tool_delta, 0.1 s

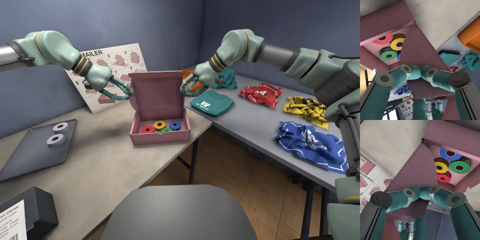R 29 258 466, -62 77 17, -21 5 -98, 3, tips 0 -7 145, 5 4 146, -14 8 149. L -218 259 446, 59 77 26, -36 -4 93, 3, tips 0 8 146, 6 -2 145, -12 -9 149. Base. Camera 1291, 0 67 74, 100 0 0

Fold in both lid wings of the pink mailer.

R502521514506497505497t500507497i491495494m517491491 L502480514495497495497t500493496i491505495m516511490 B500500500
